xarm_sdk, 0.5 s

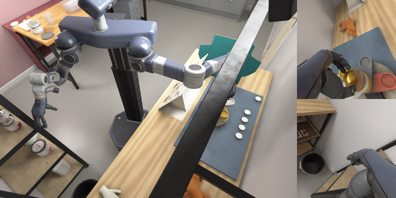R 406 -281 201, 0 0 -100, 100 0 0, 96, tips 15 -12 123, 21 106 124, 4 106 125, -13 107 122, -28 104 102. L 88 674 209, 0 0 -100, -100 4 0, 37, tips 15 -21 124, 23 -73 125, 6 -73 125, -10 -40 65, -21 -39 57. Base. Camera 745 439 1021, -57 -18 -80, -22 97 -6
right.set_servo_cartesian([405.6, -281.1, 200.8, -179.8, -0.1, 90.0])
right.set_gripper_position(850)
right.move_thumb(14.9, -12.0, 123.1)
right.move_index(21.1, 105.6, 124.2)
right.move_middle(3.9, 106.3, 125.3)
right.move_ring(-12.6, 106.7, 121.6)
right.move_little(-28.2, 104.4, 102.2)
left.set_servo_cartesian([87.7, 674.3, 209.3, 179.9, 0.1, -92.1])
left.set_gripper_position(330)
left.move_thumb(15.3, -20.5, 124.3)
left.move_index(23.4, -72.9, 125.4)
left.move_middle(5.9, -72.8, 124.8)
left.move_ring(-9.5, -40.1, 65.4)
left.move_little(-21.2, -39.2, 57.4)
base.move(0.0, 0.0, 0.0)

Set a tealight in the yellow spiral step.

left.set_servo_cartesian([89.8, 696.1, 224.9, 179.9, 0.1, -86.7])
left.set_gripper_position(437)
left.move_thumb(15.3, -14.4, 124.3)
left.move_index(23.5, -79.1, 125.5)
left.move_middle(5.9, -78.9, 124.8)
left.move_ring(-9.5, -40.2, 65.7)
left.move_little(-21.6, -39.2, 58.7)
